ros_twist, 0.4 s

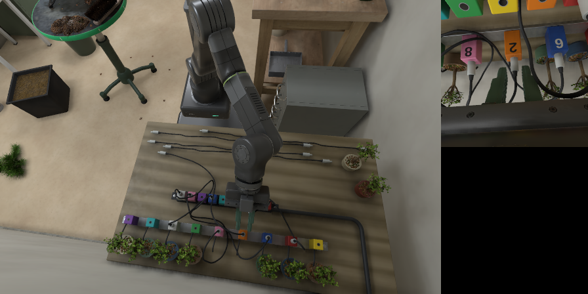R 728 237 87, 71 -1 -71, 2 100 0, 20. Base. Camera 784 221 740, -40 -11 -91, -11 99 -7

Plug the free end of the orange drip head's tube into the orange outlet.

twist: {linear: {x: -0.173, y: -0.012, z: 0.162}, angular: {x: -0.09, y: 0.11, z: 0.09}}
gripper: {position: 0.020}
cmd_vel: {linear: {x: 0.000, y: 0.000}, angular: {z: 0.000}}
